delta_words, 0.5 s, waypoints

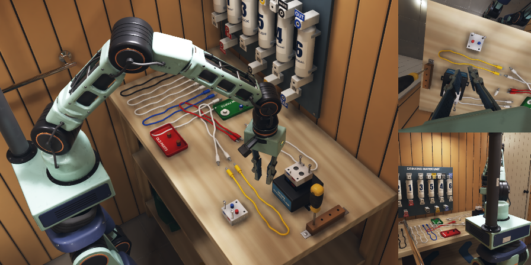R 92 1039 861, -1 100 0, -87 0 49, 23. Base. Camera 2037, -6 70 71, 100 9 0

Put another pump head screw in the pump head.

R right 114 up 34 away 67 tipaway 0 B500500500
